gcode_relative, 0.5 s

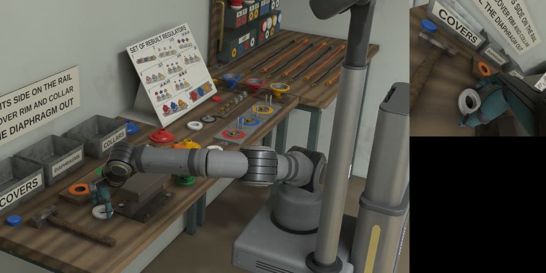R 501 287 24, 0 0 -100, 86 -52 0, 66, tips 13 0 105, 20 79 105, 5 78 105. Base. Camera -291 1351 850, 39 -82 -42, -89 -45 4

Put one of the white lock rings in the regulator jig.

G91 G1 X0.0 Y0.1 Z-2.7 A0.0 B0.0 C0.0 S57.4
M100 (thumb) -0.2 4.3 0.1
M100 (index) 0.3 -5.9 -0.3
M100 (middle) 0.0 -5.1 0.0
